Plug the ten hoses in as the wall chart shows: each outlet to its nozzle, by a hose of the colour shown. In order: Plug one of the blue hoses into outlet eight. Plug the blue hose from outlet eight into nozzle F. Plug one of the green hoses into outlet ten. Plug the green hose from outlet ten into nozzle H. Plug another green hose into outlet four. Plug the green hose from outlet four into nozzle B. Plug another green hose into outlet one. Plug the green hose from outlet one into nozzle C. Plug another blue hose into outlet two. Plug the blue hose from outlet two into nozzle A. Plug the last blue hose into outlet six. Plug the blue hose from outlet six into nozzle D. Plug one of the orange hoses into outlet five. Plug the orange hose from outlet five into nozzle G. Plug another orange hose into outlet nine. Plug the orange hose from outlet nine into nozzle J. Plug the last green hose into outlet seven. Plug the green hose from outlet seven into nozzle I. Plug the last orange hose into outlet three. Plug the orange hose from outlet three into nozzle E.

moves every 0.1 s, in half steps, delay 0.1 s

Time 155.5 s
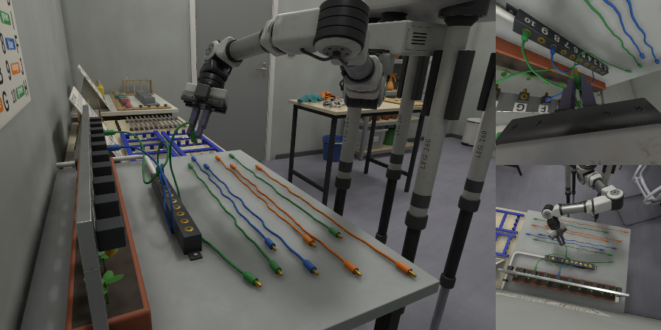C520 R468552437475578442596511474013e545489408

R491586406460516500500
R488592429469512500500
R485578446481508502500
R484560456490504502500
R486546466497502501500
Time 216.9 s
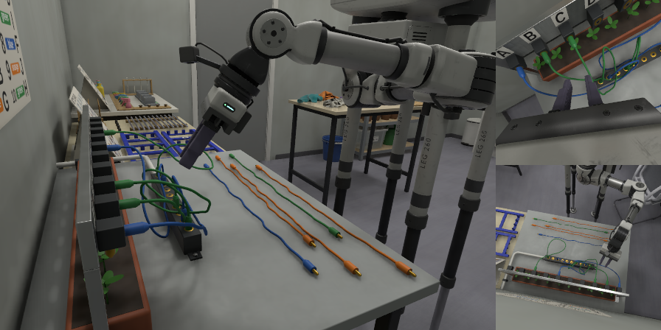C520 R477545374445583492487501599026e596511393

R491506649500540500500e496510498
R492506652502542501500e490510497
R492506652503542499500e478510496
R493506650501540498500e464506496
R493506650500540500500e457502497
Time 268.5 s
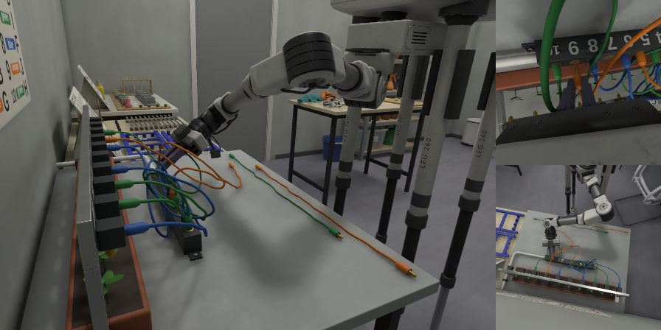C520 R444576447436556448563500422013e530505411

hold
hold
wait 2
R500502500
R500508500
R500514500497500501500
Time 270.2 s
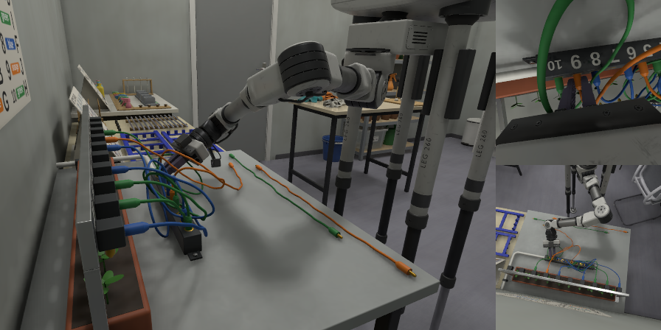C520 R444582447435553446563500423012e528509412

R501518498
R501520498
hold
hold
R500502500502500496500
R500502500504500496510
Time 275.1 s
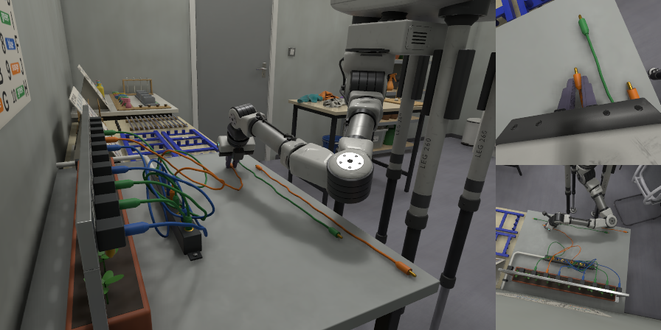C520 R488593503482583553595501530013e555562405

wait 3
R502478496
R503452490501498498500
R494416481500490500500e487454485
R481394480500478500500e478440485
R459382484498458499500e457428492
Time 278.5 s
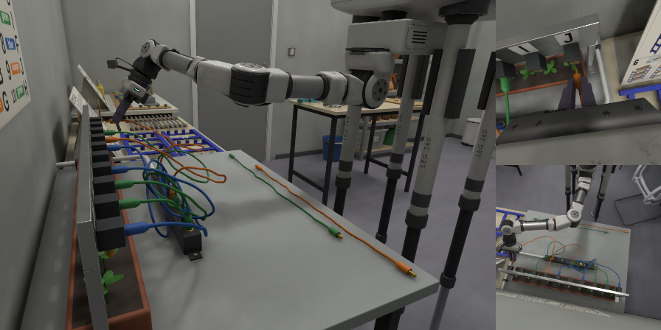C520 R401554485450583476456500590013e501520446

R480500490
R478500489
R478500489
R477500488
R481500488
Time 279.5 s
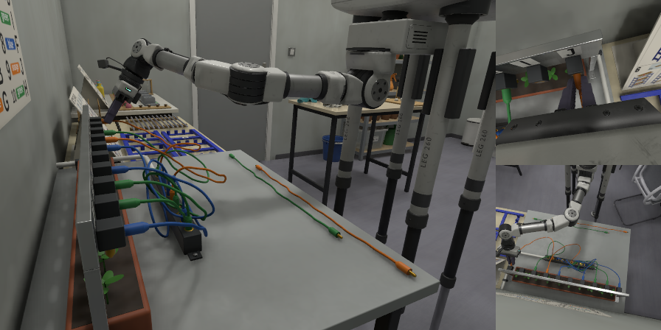C520 R396554482451584476456500590012e500520449

hold
R484502483
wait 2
R498502499499500502500
R500500500498498504510
R500500500498498504509
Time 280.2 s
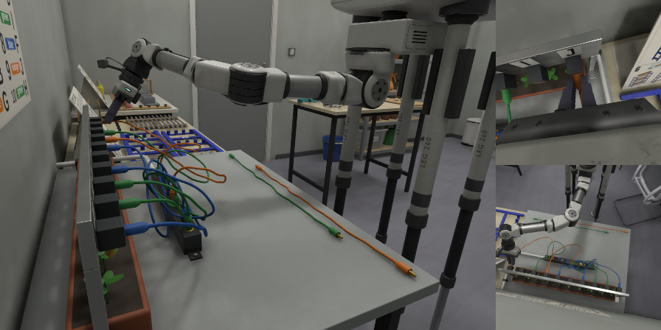C520 R396554482451584476457500590012e500520449

hold
R499500497499500502500
hold
hold
R504496502
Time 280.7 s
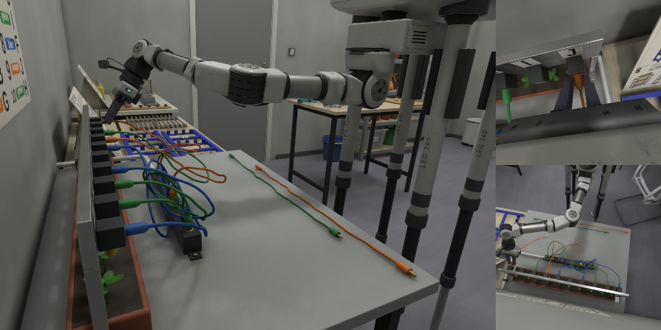C520 R396554482449583476456500590021e500520448

R518482509
R538466514500498500505
R565452512500494500500
R589450500500488500500e524474452
R609468469500476500500e535480435
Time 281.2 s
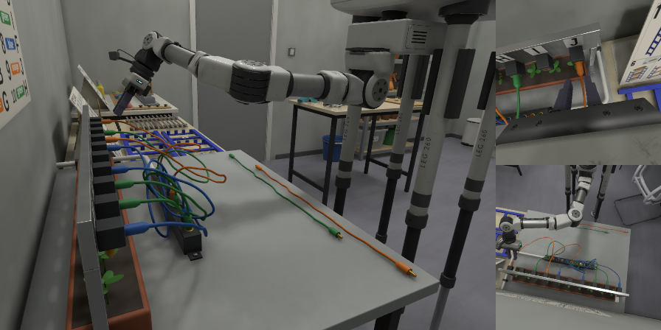C520 R405547484450582474454500589026e502518445

R617490440499464497500e543494426
R620504423499458497500e552482421
R620504423501458498500e561442425
R623504422501458498500e575406430
R626506422499456497500e579408439
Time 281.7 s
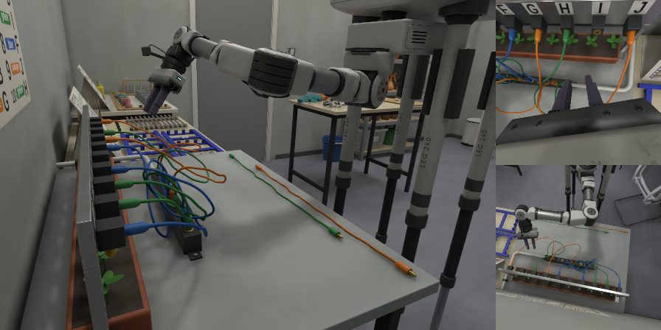C520 R435544470459582461429499571026e514511426

R626508422499456497500e577440444
R625508423499456497500e581446449
R625506423501456498500e585456450
R627504424501456498500e585472450
R627504424502458496500e587492449
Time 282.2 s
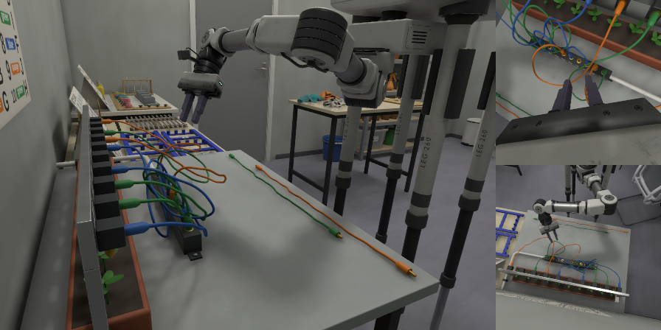C520 R466546451476582449409499541026e534494412

R625504423501458498500e598474459
R625504423499456497500e604460471
R624504425499456497500e607468473
R619506425501458498500e610490472
R616506423501458498500e615500474
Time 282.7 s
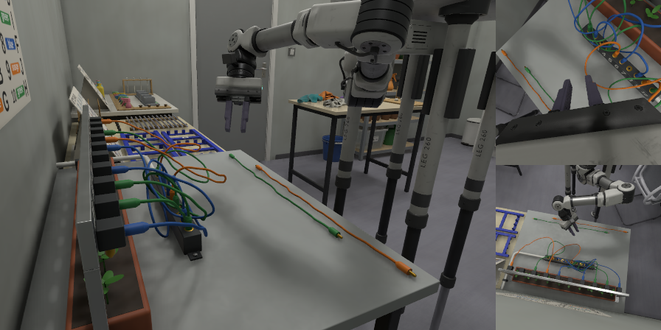C520 R497547432496583444400499506026e559488402

R614504423501456498500e617504480
R611506421500456500500e620508488
R607520423500456500500e614514494
R604538429499454497500e603514500
R601566445499454497500e583492512
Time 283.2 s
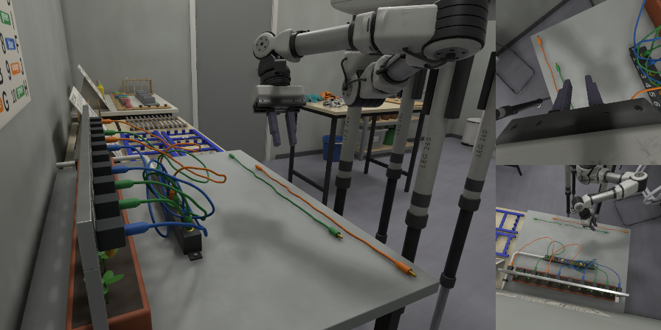C520 R525550413516583447405499469026e589490398

R598592459500456500500e568504511
R588608472500462500500e554528500
R572610480500470500500e538550490
R546590485500482500500
R523562489500492500500
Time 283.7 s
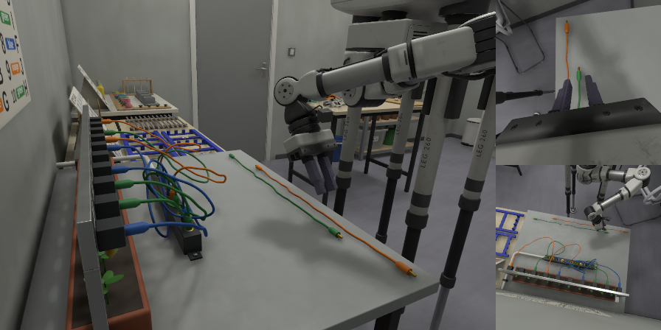C520 R547574404534583455420500440026e605495398

R508534493
R502516496
R501504498500500500500
R500500500
R500500500
hold
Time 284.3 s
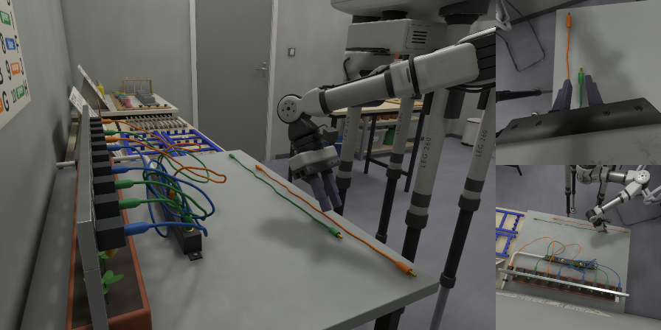C520 R549581403535583456421500438026e607500397

hold
R503522495
R504544491
R505552489500502500500e499524493
R504544491e498518495
R504536493e496516496
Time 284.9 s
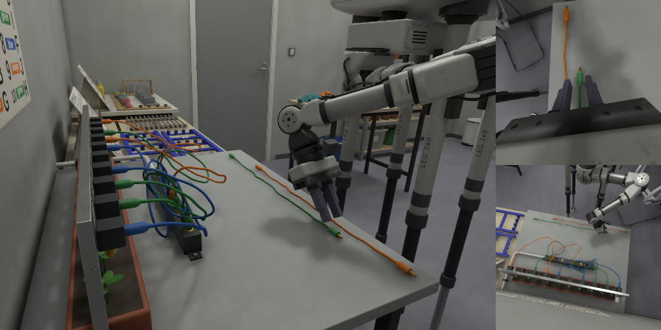C520 R550588402534583456421500439026e606504396

R504530493
R503518495
hold
hold
R502502501502500501474
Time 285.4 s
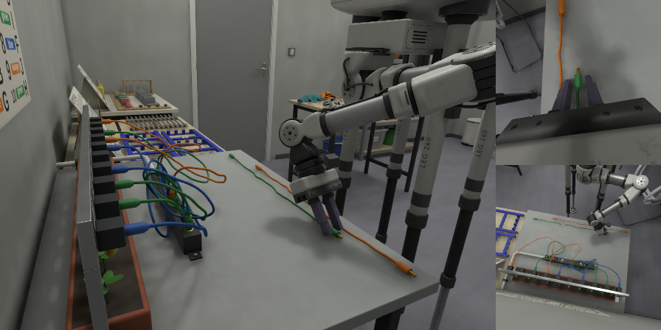C520 R550594400534583455421500439026e606507395

hold
hold
R500502500
hold
hold
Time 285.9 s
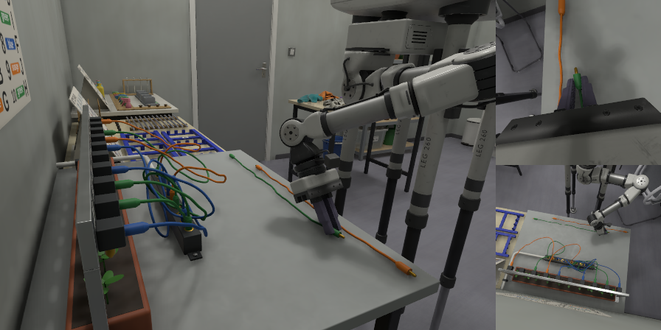C520 R550594400534583456421500439013e606507395

hold
R500502500500500500500
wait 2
R495476506
R488448512501504498500
R468418511503520495500e487448509
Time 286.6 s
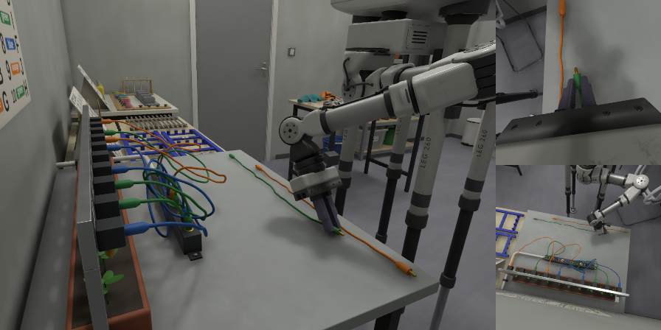C520 R550591401534583456421500439012e606507395

R448406506508540488500e477436511
R431408499513564482500e473436514
R426420497516584477500e481442515
R425428499517594475500
R431430504517596475500e509494504
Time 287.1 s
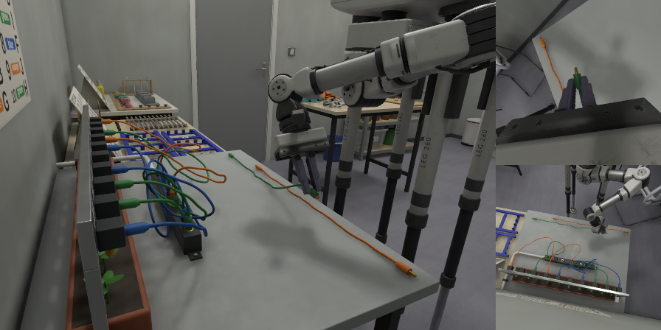C520 R537571402524583450404513477012e602492398

R440432508517596475500e521512499
R451434514517598475500e527504504
R454442517512598475500e521492508
R450452524508598475500e510496503
R446468529503598477500e496502498
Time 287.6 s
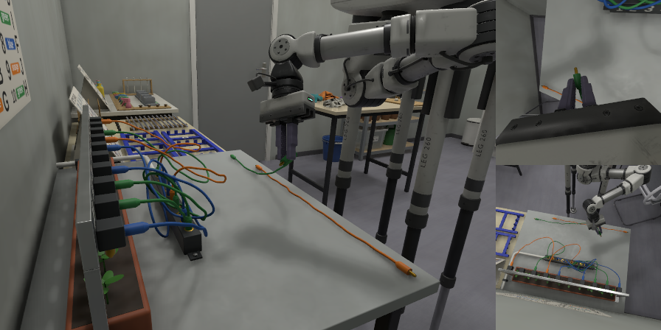C520 R521553405497588453431533564013e605491400

R442480532498598477500e487506494
R437490533493598479500e478510489
R431496535487600480500e470510489
R429498536480598481500e462504490
R430500537475596483500e458510490
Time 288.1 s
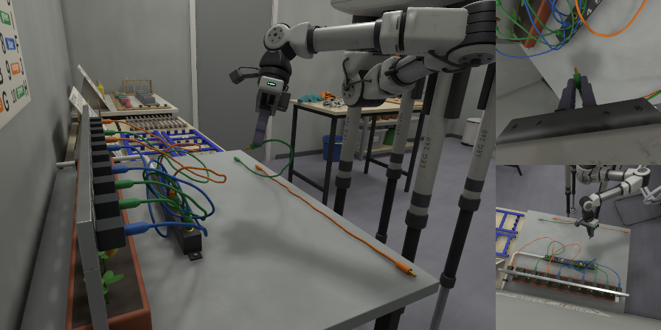C520 R507549412478588458501543590013e601492398

R429498536468594484500e450530484
R430498534461592483500
R428498533458590486500
R428498533455590487500
R428502533453588488500
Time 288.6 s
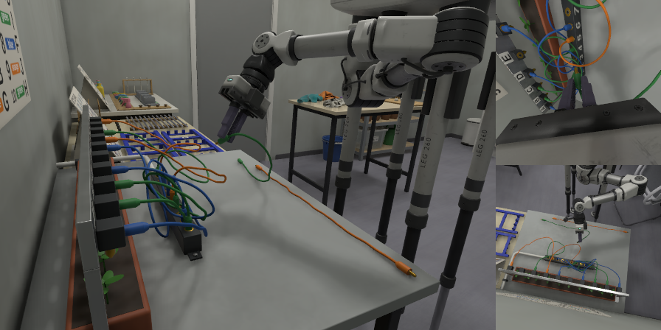C520 R487548422456580460572559537013e589495396

R429508530451588487500e462516495
R433518527448586488500e464520496
R438528525445582489500e470508498
R445542522439580492500e468492506
R451552518436578493500
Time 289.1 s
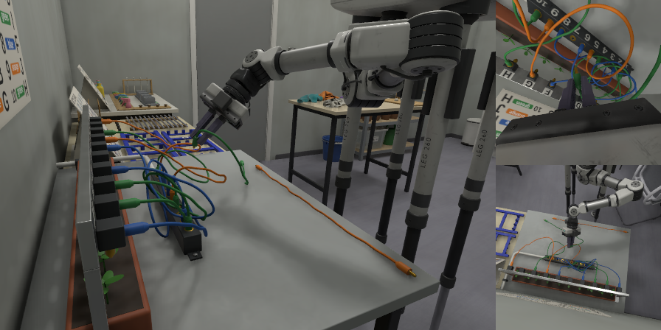C520 R470552429436569466575546453013e579496395

R456560516434574494500
R460562514437568496500
R456564507451554496500
R453564499466538497500
R456556494480522499500
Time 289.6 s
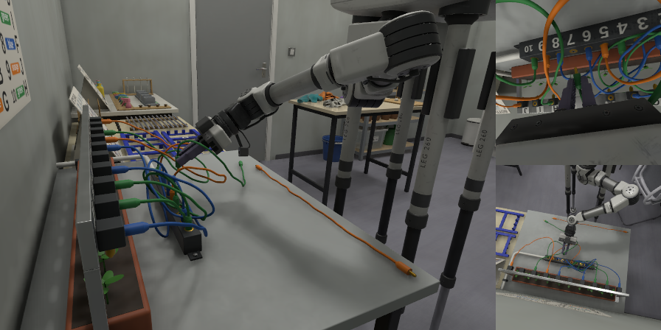C520 R458568433422557475534506406013e570497396

R464544491
R477526493
R488512496
R496504498
hold
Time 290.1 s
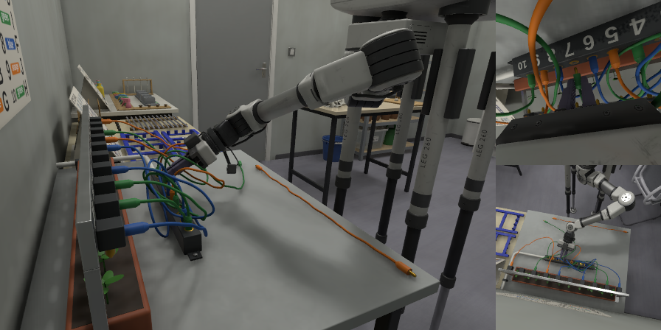C520 R452576431420556477528500404013e563504396

hold
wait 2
R502502501501500498500
R502510501503500495500
R502516501
R502518501
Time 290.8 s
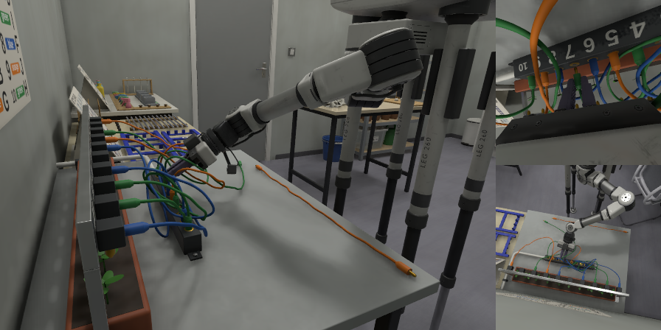C520 R452577431422558477528501404013e563503396

R501518503
R500516500
R500520500501500498500
R500522500
R500522500
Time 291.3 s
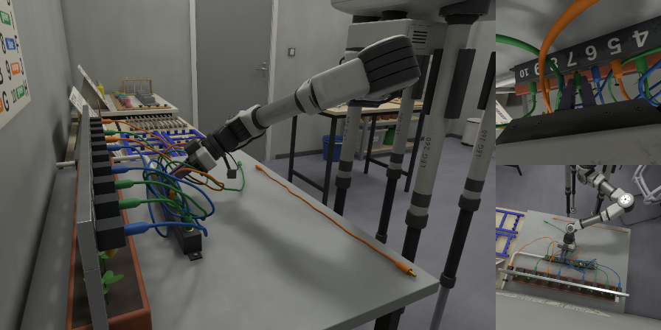C520 R452580432421557478528501404012e562506395

R500524500
R500524500
R500520500
R500518500
R500520500
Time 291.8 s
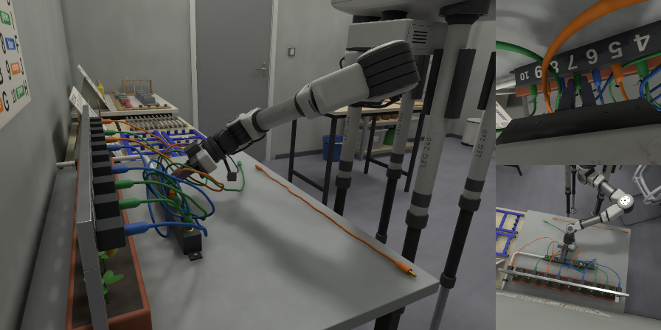C520 R452581432421556477528500404013e562508395

R500522500
hold
hold
R500502500502500496500
R502502501503500495510
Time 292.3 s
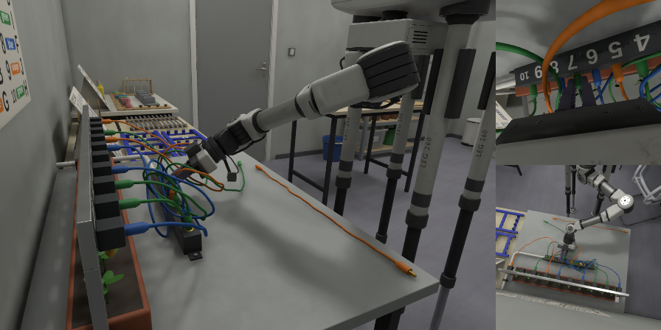C520 R452581432420556477528500404012e562509395

R502502501503500495509
hold
hold
R504496502
R517478506
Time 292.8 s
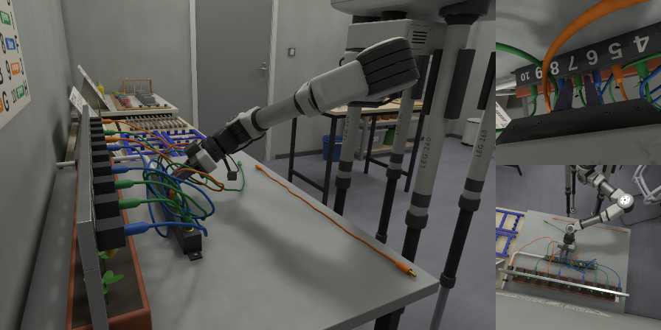C520 R452582432422558478528501404022e562507395

R537456511501498498505
R553426524508492493500e542436505
R560406536520484487500e550454502
R554398549534472477500e533490496
R547404559547464468500e506494501
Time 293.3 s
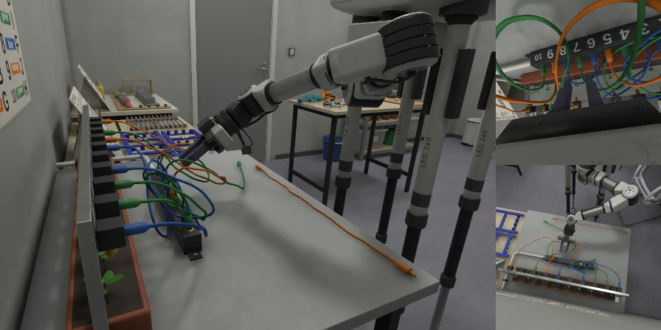C520 R463565437427565477536507407026e569497396

R548418584557456461500
R557434611563450458500
R567460631564450456500e439482519
R571486640564450456500e438498516
R572506643563450458500e440516513
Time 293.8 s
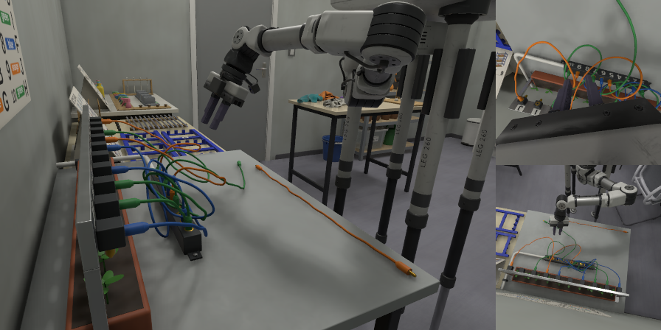C520 R477549462460592495574529439026e563493399

R571518645564450456500e445534508
R564546632565448454500e454560498
R554576616565448454500e468590489
R542602596561452459500e481612484
R532614580553458464500e495618484
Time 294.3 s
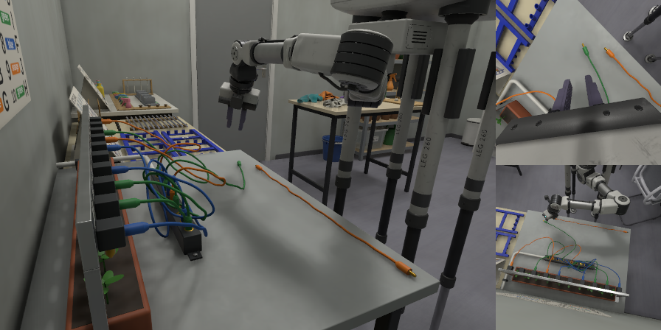C520 R492560494488592537598515492026e551503400

R520602559539470475500e497600492
R509580536521484486500e495568497
R502550519507494495500
R501528507
hold
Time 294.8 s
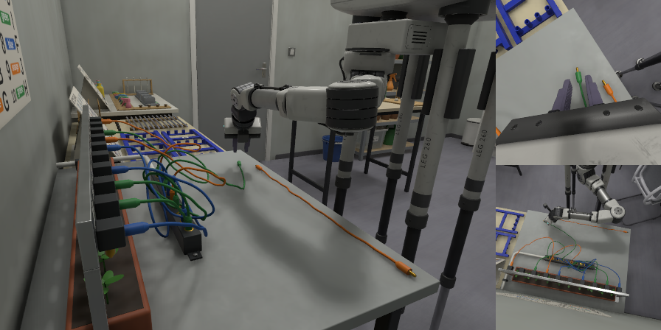C520 R496580505494583555599499512026e549524398

R500502500
hold
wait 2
R497522505
R495544511
R496552512502502501500
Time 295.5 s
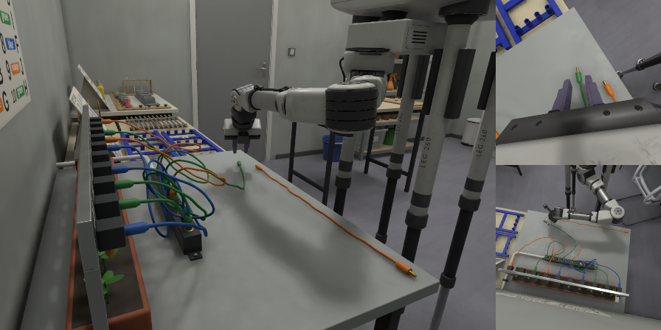C520 R496582505494583555599500512026e549525398

R497544510e491518505
R498536508
R498530508
R499520506
hold
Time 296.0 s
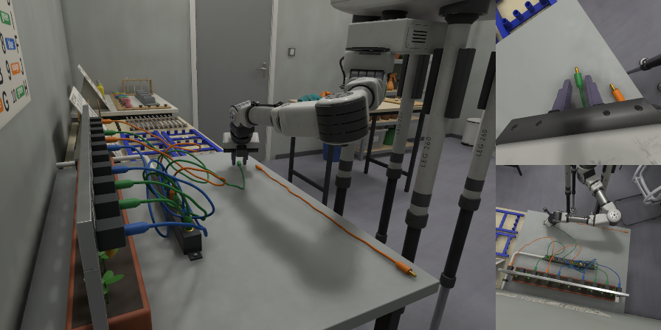C520 R495593508494583556599500511026e546531400

hold
R500502500498500499474
hold
hold
hold
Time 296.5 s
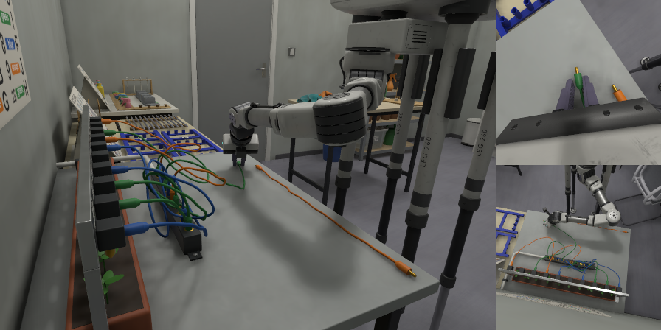C520 R495593508494583555599500511014e545531400

hold
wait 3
R503478495
R502448487500498500500
R491414478500488500500e525454486
R477392475500474500500
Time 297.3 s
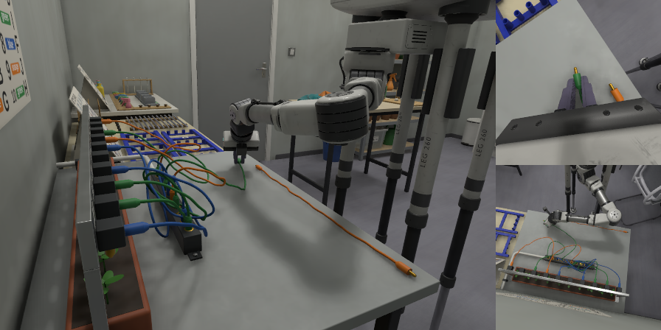C520 R495591508494583555599500511013e547529399

R455382473500452500500e524416492
R435382474500432500500e515402501
R418388471500420500500e505394513
R403398466502414501500e495392524
R387426458502412501500e478406536
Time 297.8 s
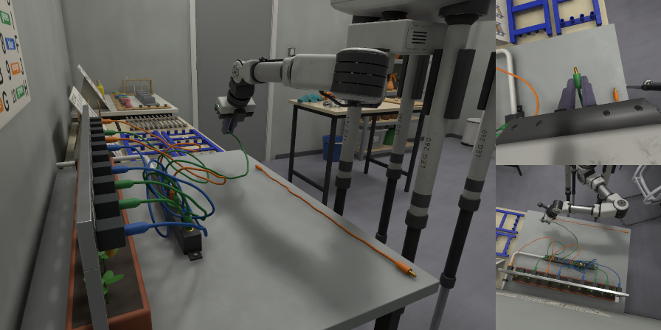C520 R483561500470583547584500554013e551507399

R375450450499412502500e453450537
R368476446499414502500e435478541
R365492444499418502500e421504543
R366504443499420502500e414512551
R368508442500420500500e412510561
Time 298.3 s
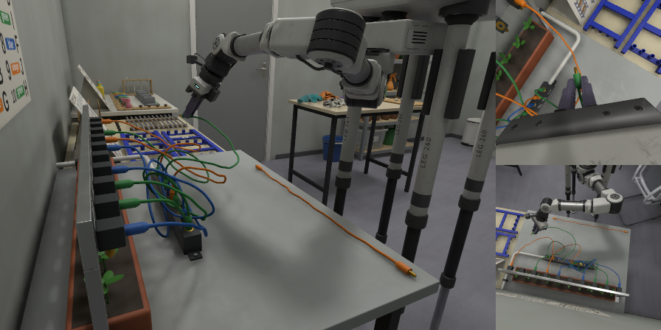C520 R455549489447583518532500595013e539495408

R370508442500422500500e413500573
R375508445497428501500e416502579
R394512452497444501500e430510570
R413518459499462502500e447520554
R434518467499480502500e465520534
